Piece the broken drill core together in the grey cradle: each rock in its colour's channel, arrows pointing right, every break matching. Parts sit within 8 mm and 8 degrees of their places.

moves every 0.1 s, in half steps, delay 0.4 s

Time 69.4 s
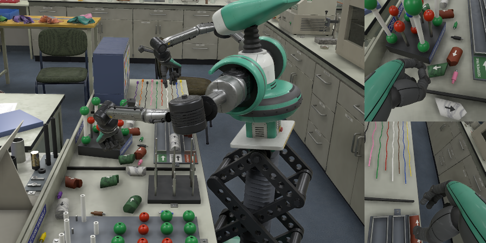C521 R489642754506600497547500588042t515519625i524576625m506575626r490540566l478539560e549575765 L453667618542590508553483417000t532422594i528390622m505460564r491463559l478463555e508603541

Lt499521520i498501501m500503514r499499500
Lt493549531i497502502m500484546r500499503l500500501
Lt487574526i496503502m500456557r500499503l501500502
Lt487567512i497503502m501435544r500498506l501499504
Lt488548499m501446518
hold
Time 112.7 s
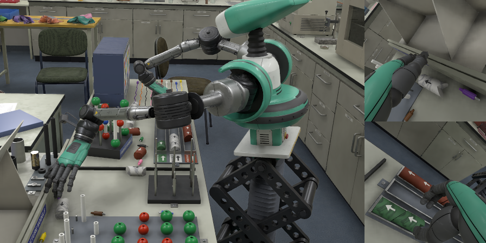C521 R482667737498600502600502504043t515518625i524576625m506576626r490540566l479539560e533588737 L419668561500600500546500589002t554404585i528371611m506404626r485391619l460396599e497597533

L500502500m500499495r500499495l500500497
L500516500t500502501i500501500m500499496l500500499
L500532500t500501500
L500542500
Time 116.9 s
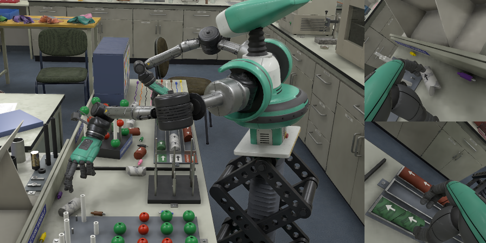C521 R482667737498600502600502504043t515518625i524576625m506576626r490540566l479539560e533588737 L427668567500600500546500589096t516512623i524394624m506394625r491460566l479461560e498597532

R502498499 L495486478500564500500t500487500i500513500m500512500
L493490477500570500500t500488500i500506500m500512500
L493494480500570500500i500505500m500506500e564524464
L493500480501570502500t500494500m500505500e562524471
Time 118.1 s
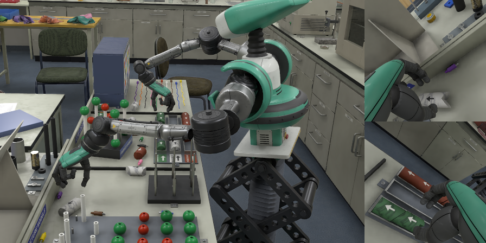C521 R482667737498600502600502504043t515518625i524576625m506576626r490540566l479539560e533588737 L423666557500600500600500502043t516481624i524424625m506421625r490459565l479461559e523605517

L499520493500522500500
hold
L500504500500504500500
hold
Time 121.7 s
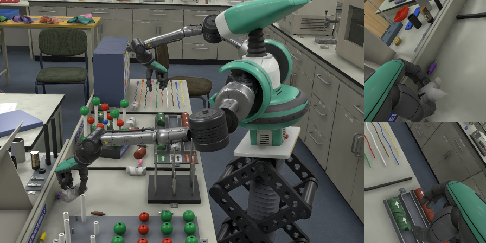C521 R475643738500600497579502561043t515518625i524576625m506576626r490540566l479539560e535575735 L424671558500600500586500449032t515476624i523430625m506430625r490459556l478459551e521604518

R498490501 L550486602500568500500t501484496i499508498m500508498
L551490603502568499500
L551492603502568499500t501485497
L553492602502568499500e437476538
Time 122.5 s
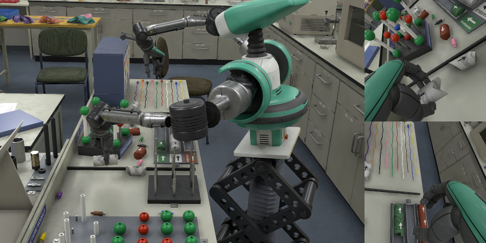C521 R471627739504600496548502588043t515518625i524576625m506576626r490540566l479539560e539567733 L444664600499600500504500400031t515476624i524430625m506430625r490457556l478459551e509600524

L551500601502566499500t501489497i499504499m500505498e431486585
L551502601502566499500t501490498
L550504602500568500500
L549506600500568500500t501487497i499506499m499507498e445502615
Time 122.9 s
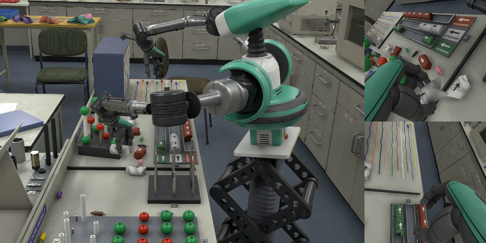C521 R471627739504600496548502587043t515518625i524576625m506576626r490540566l479539560e539567733 L455663620500600499457499410031t515476624i524430625m507430625r490457556l478459551e495596535

L547506602500566500500t501485496i499507499m499508498e455504623
L544506601503566500500t501484496e465506629
L546508603503566500500e476512639
L544510601500566500500t501486497e490516645
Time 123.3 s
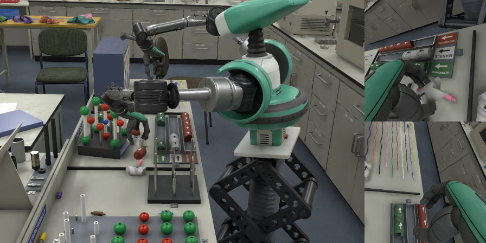C521 R471627739504600496548502587043t515518625i524576625m506576626r490540566l479539560e539567733 L466664641500600500420500440032t515477624i524430625m507430625r490457556l478459551e482594554

L542512601498566501500e505520648
L536512595501562502500t501487497i500506499m500507498e518520642
L531512586501558502500t500488497m500506498e531520629
L524510566501546502500i500505499e533516603
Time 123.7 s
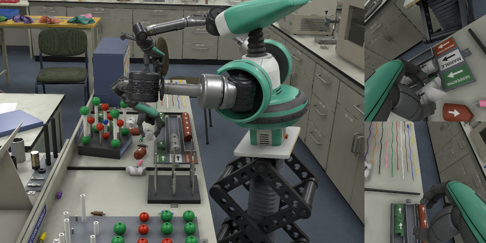C521 R471627739504600496548502587043t515518625i524576625m506576626r490540566l479539560e539567733 L475666661500600500401500483031t515476624i523430625m506430625r490457556l478459551e474596581

L520508546501534502500t500489498
L509502523501518502500m500505498
Lt501490498
Li499504499
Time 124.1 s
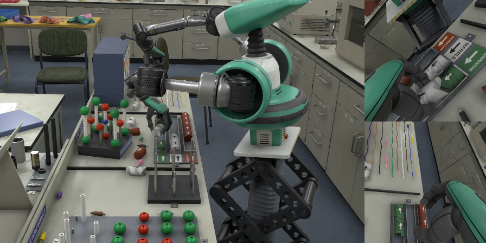C521 R471627739504600496548502587043t515518625i524576625m506576626r490540566l479539560e539567733 L482669678500600500402500521031t515476624i524430625m506430626r490457556l478459551e478600610

L502498499500500500500
hold
hold
L500498500t501488497i500505499m500506498 B500496502
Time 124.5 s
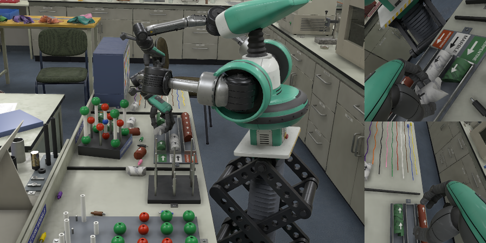C521 R471627739504600496548502587043t515518625i524576625m506576626r490540566l479539560e539567733 L484670684500600500407500537032t515477624i524430625m506430625r490457556l478459551e482602620

B499490506
B499482510
Lt501487497 B499475514
Li499506499m499507498 B499467517
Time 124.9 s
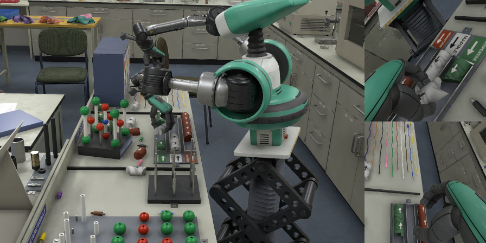C521 R471627739504600496548502587043t515518625i524576625m506576626r490540566l479539560e539567733 L484670684500600500407500537032t515477624i523430625m506430625r490457556l478459551e482602620

Lt501486497 B498461521
B498455525
B498450528
B498445530
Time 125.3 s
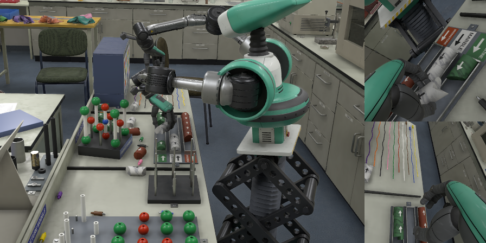C521 R470627743504600496546501589043t515518625i524576625m506576626r490540566l479539560e539567738 L486670688500600500406500534031t515476624i524430625m507430625r490457556l478459551e485602623

B498442532
Lt501488497m500506498 B498439534
B498437535
B498436536
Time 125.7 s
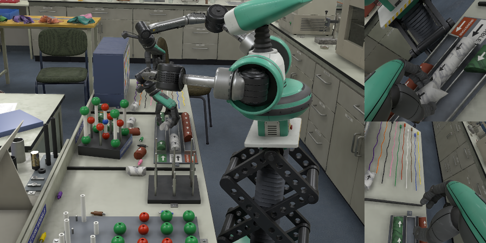C521 R470627752505600496539501592043t515518625i524576625m506576626r490540566l479539560e539567751 L490670699500600500404500527031t515476624i523430625m506430625r490457556l478459551e493602633

B498436536
B498436535
B498438533
B499441532
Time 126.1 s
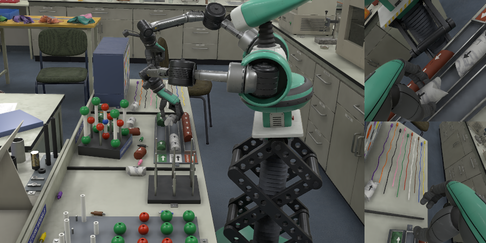C521 R469627763505600497531502595043t515518625i524576625m506576626r490540566l479539560e537567770 L493670712500600500402500519031t515476624i523430625m506430625r490457556l478459551e503602648

B499445531
B498449529
B498455525
B498461521
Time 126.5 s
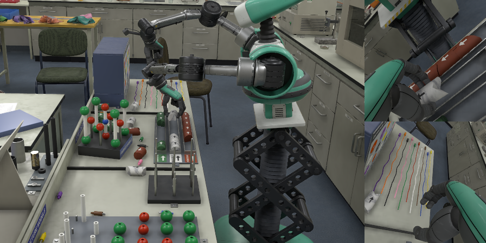C521 R466627778505600497520502598043t515518625i524576625m506576626r490540566l479539560e533567789 L495670729500600500400500508031t515476624i523430625m506430625r490457556l478459551e511602664

B499467518
B499473515
B499481511
B499489506
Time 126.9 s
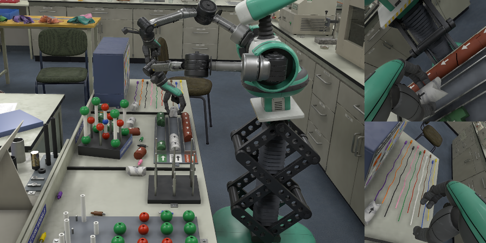C521 R463627787506600497513502599043t515518625i524576625m506576626r490540566l479539560e529567805 L496670741500600500400500500031t515476624i523430625m506430625r490457556l478459551e517602678

hold
hold
hold
hold
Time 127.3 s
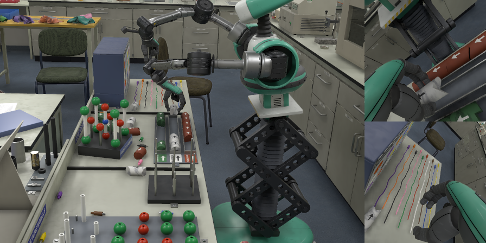C521 R461627792506600498509502600043t515518625i524576625m506576626r490540566l479539560e526567813 L495670747500600500400500496031t515476624i523430625m506430625r490457556l478459551e520602686

hold
L502506506500506506500
L502516506501510510500
L504520505501508507500
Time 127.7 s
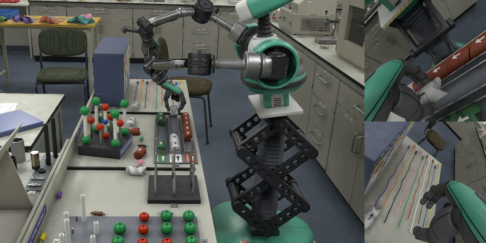C521 R461627791506600498509502600043t515518625i524576625m506576626r490540566l479539560e525567813 L496670747500600500400500496031t515476624i523430625m506430625r490457556l478459551e520602687

L502520499
L500522500t500487497
L500522500
L501520504
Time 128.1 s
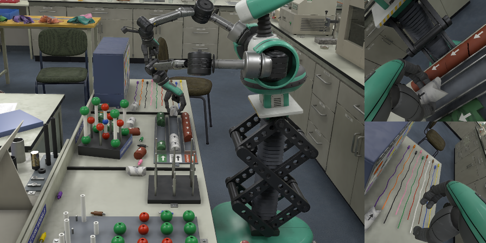C521 R461627792506600498509502600043t515518625i524576625m506576626r490540566l479539560e526567813 L496672748496600500400496500031t515476624i523430625m506430625r490457556l478459551e520602687

L501518504t500490498i500504499m500505499
L502514506t500497500i500501500m500502500
L501508504t500501500i500499500m500499500e503516503
L501506504t500501500m500498500e501514502
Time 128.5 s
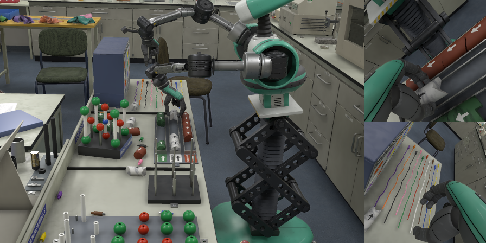C521 R461627791506600498509502600043t515518625i524576625m506576626r490540566l479539560e525567813 L496677748496600500400496501031t515476624i523430625m506430625r490457556l478459551e520605688

Lt499501500i500498500m500497500e500508500
Lt500502500i500497500m500495500
L501502502t500503500i500496500m500493501
Lm499492501
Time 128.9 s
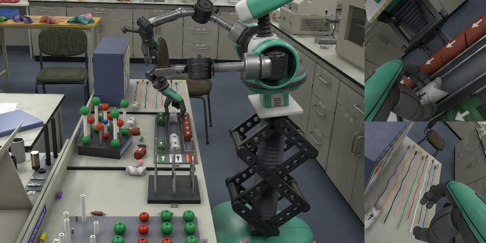C521 R461627791506600498509502600043t515518625i524576625m506576626r490540566l479539560e525567813 L496679749496600501400496501033t515478625i524429626m506430626r490457556l478459551e520607689

Lm499491501
R500500500500498500500t500498500i500502500m500502500 L503500500m499491501
R499504498500482500500t500496500i500504500m500504500 L504488502m499490501
R496512498500464497500 L507474502t500502500i500498500m500488501
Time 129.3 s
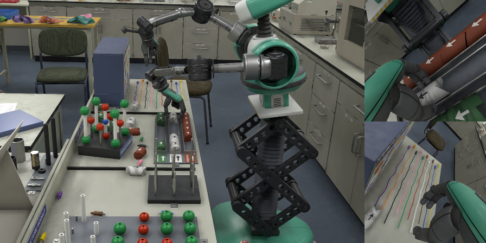C521 R461627791506600498509502600043t515518625i524576625m506576626r490540566l479539560e525567813 L495679749496600501400496501037t515480624i524426626m506430625r490457556l478459551e520608689

R489526496502446496500 L507458502t500505500i500495500m500485501r500503503l501502503
R484544493502434496500 L503452497501498502500m501495500r500502506l500502505
R478562490502428496500 L496460480500482500500i500497500m501502500r500501505l500501504
R475574489503426495500 L492476460498462501500r500500503l500500502e499480438
R474582488503426495500e494540534 L486484441500442503500m500504500r500500502l500500502e506480405
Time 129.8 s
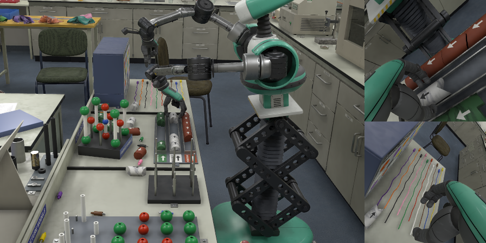C521 R460628791507600499496502600049t515515625i524579625m506579626r490540566l479539560e526567815 L496677749496600501400496501043t515481624i524425626m505421625r490457556l478459551e520607689

R474584488503426497500e494548536 L484484429500428503500r500500502e516480386
R475590489503426497500e497558539 L484486422500422503500r500500502e525486381
R474590491504426499500e497554534 L485488421498422501500r500500502l501500502e535484386
R472588495504430499500e498552528 L485490421498422501500r500500502e543486393
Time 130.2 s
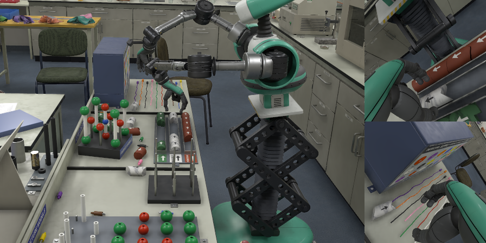C521 R456640790510599504450501587050t515514625i524579625m506580626r490540566l479539560e526570820 L495670745495600500401495488051t515486624i524420626m507418626r490459561l478460556e520603681

R471580496503436500500e499556527 L484492422498422501500r500500502e549484403
R473566502501450502500e498552523 L484494422498422501500r500500502l500500501e552482413
R477548507501462502500e500534513 L484494422498422501500
R487528506501480502500 L484496422497422500500
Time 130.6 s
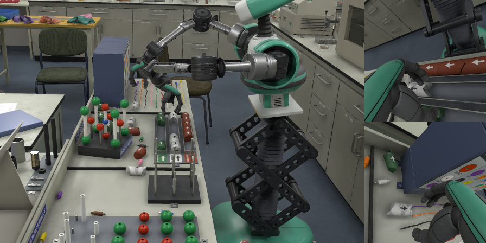C521 R451657788508599512413501550051t515514625i524579625m506580626r490540566l479539560e525580827 L492667730493600496420492440051t515486624i524420626m506420626r490460564l478461557e524599658

L482496421497424500500
L482498421497424500500
R500498500498500501500 L482498421497422500500e556482452
L482498423496422498500
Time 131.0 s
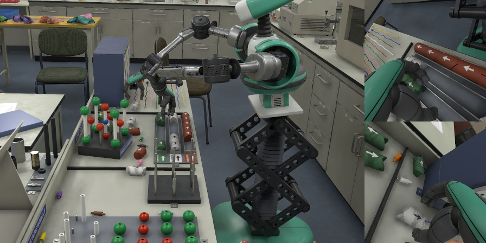C521 R445671789503598517401501514051t515514625i524579625m506580626r490540566l479539560e525590830 L488666714496600492465491407051t515486624i524420626m506420626r490460566l479461559e535595639

L484498422496422498500
L482498421496422498500
L482498421497422500500
L482500421499422498500
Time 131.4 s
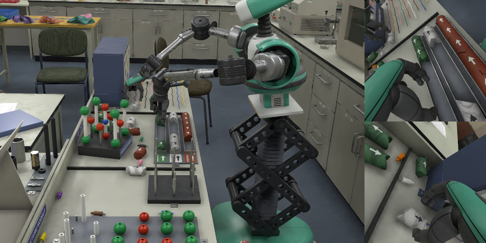C521 R444673789502598517401500511051t515514625i524579625m506580626r490540566l479539560e525590831 L484665698502599489519489402051t515486624i524420626m506420626r490460566l478461559e547593627

L482500421497422497500
L482500421497422497500
L482500421497420497500e521512490
L484502419499420496500e516516491
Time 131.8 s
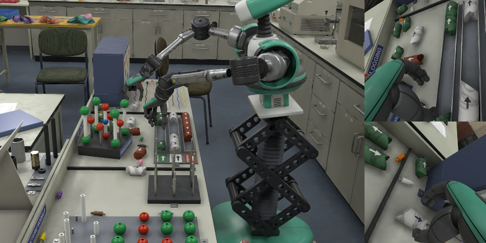C521 R444672789502599517401500511051t515514625i524579625m506580626r490540566l479539560e525590831 L481665684508599489562487422051t515486624i524420626m506420626r490460566l478461559e557591620

L484502416499420496500
L483502418500422497500
L484504419500422497500
L485506421499422496500
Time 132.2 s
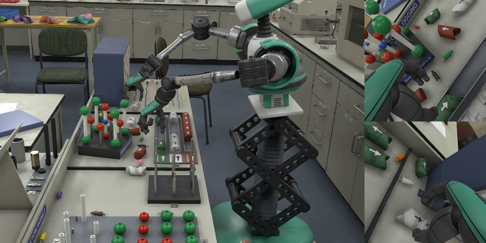C521 R444673789502599517401500511051t515514625i524579625m506580626r490540566l479539560e525590831 L477665666515599496595485473051t515486624i524420626m506420626r490460566l478461559e563592617

R500500500 L485506421499422496500e479494510
L485506421500422497500e476490512
L484506419502422499500
L485508421502422499500
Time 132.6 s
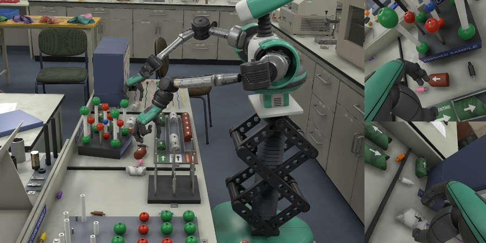C521 R444672789502599517401500511051t515514625i524579625m506580626r490540566l479539560e525590831 L474666651517599504596483521051t515486624i524420626m506420626r490460566l478461559e564593616

L486512422502422499500
L487512427502426499500
L489514431502432499500
L490514445502446499500
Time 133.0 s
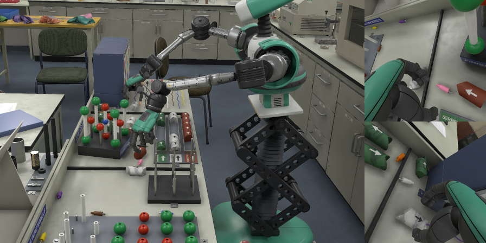C521 R444673789502599517401500511051t515514625i524579625m506580626r490540566l479539560e525590831 L470667635514598514570480568051t515486624i524420626m506420626r490460566l478461559e559592618

L493512461500460500500e470504520
L497506479500478500500
hold
hold
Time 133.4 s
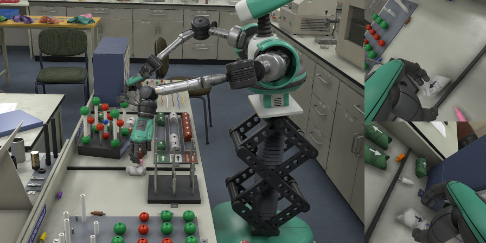C521 R444673789502599517401500511051t515514625i524579625m506580626r490540566l479539560e525590831 L467670619505598521525478594051t515486624i524420626m506420626r490460566l478461559e552595623

hold
R500510500 L500500500
R500520500
R501530502
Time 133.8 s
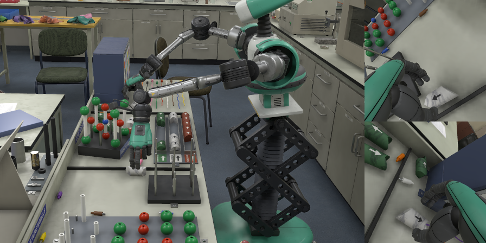C521 R444673789502599517401500511051t515514625i524579625m506580626r490540566l479539560e525590831 L465672612500597523501477597051t515486624i524420626m506420626r490460566l478461559e548595625

R501534504t500504500i500497500m500497500
R501534504t500506500i500492500m500491500
R501528504t500506500i500490500m500494500
R501520504t500505500i500495500m500494500
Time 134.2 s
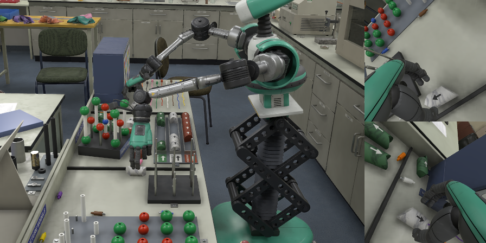C521 R444675789502599517401500511051t515514625i524579625m506580626r490540566l479539560e525591830 L465672613500597523501477597051t515486624i524420626m506420626r490460566l478461559e548595625

R500512503t500504500i500496500m500496500
R501506502t500504500i500501500
Rt501507498i499495499m500496498
Rt502518496i499490498m500492497r500500497l500500498
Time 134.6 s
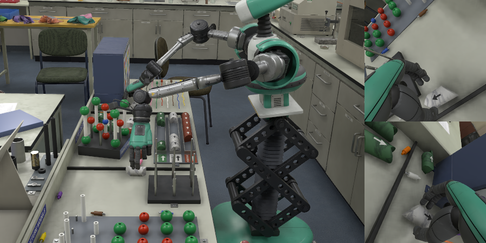C521 R444681789502599517401500511042t515518625i524575626m506574626r490540566l479539560e524594829 L465672613500597523501477597051t515486624i524420626m506420626r490460566l478461559e548595625

Rt502525493i499486497m500488496
R500498500t502522494i499489497m500490496r500500497l501500497
R500488497i499488497m499489496r500500497l501501497
R499474496t502518495i499490497m499491497
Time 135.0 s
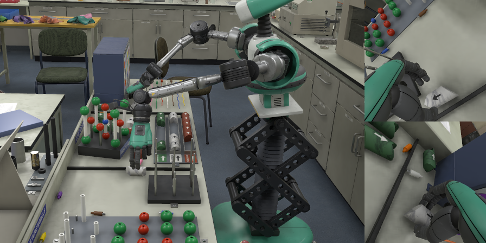C521 R444683790502599517401500511035t515522625i524571626m506571626r490540566l479539560e524595829 L465672613500597523501477597051t515486624i524420626m506420626r490460566l478461559e548595625

R499456493t501516496i499491498m499492498r500500497l500500498
R502448487t501515496i499492498m500493498r500500497l500500498
R514452473t501514497i499493499l500500498
R526462454502498499500t501513497m500494498r500501497l500501498
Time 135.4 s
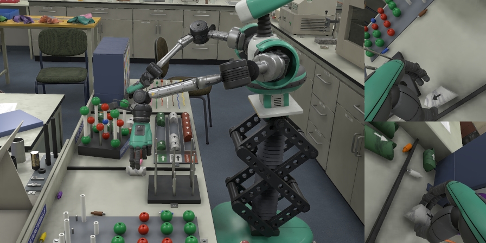C521 R444683790502599517401500511031t515523624i524569625m507570625r490540563l479539557e524595829 L465672613500597523501477597051t515486624i524420626m506420626r490460566l478461559e548595625

R541472428502496499500l500501498
R551478412500494500500t501512498i499494499l500501498
R559486403500492500500t501511498m500495499r500501499e486482465
R560490401500492500500t501510498i499495499l500501499e482484455
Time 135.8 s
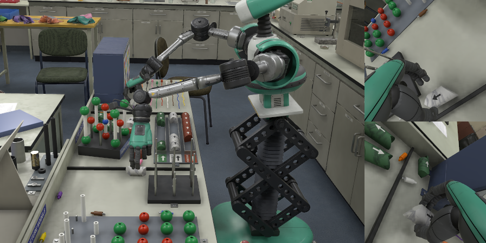C521 R444675788502599517401500511032t515523624i524569625m506569625r490540559l479540554e525591830 L465672613500597523501477597051t515486624i524420626m506420626r490460566l478461559e548595625

R560494401500494500500t501509498m500496499r500502499
R560494401500494500500
R562498403499494498500t501508499i500496499m499497499
R562496403499494498500t500507499r499500500
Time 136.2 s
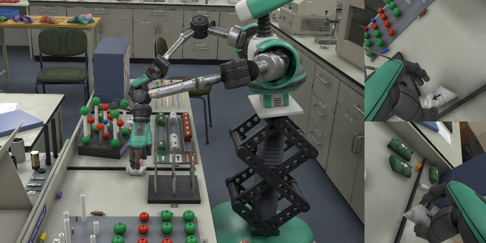C521 R454669770501598517400500507032t515522624i524569626m507569625r490541557l478541551e523588825 L465672613500597523501477597051t515486624i524420626m506420626r490460566l478461559e548595625

R562496403t500508499r499500501l501500501
R560496401500496500500
R560498401500496500500t501508499i499494499m500497499
R562498403500496500500t501503500i499499500m500499500r500500501l500499501
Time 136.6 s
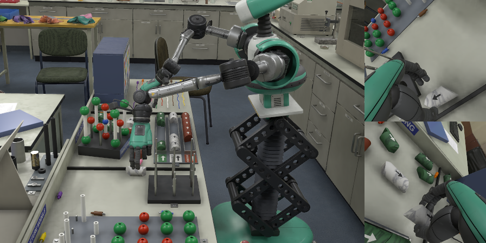C521 R466668750500598517400500503033t515522624i524569626m507570626r490543556l478542551e519586814 L465672613500597523501477597051t515486624i524420626m506420626r490460566l478461559e548595625

R563502404500496500500t500496501i500503501m501502501r501498509l501497507
R560502407500494500500
R539502441
R515500477t500498500i500501500m500501500l500500502
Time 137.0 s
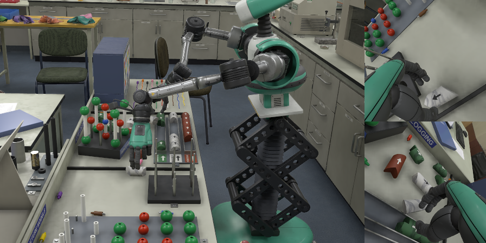C521 R477668732500598517400500500023t515528624i524566625m506567625r490543557l478542552e516587799 L465672613500597523501477597051t515486624i524420626m506420626r490460566l478461559e548595625

Rl500500501
hold
R500500500
hold
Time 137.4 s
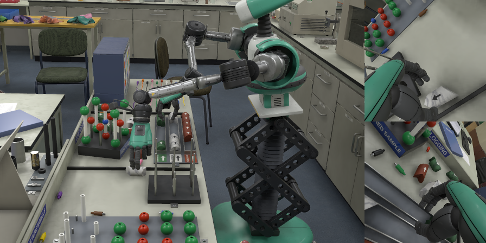C521 R489668712499598518400500497027t515526624i524568626m507568625r491541565l479539558e516589784 L465672612500597523501477597051t515486624i524420626m506420626r490460566l478461559e548595625

hold
R501498502
hold
hold
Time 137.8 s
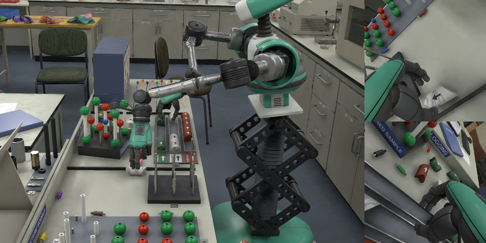C521 R489668712499598518400500497029t515525624i524568626m506569625r491541566l479539559e516589784 L465672613500597523501477597051t515486624i524420626m506420626r490460566l478461559e548595625

hold
hold
hold
hold
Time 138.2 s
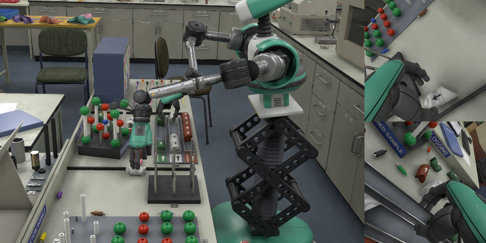C521 R489668712499598518400500497029t515525624i524568626m506569625r491541566l479539559e516589784 L465672612500597523501477597051t515486624i524420626m506420626r490460566l478461559e548595625

hold
hold
hold
hold
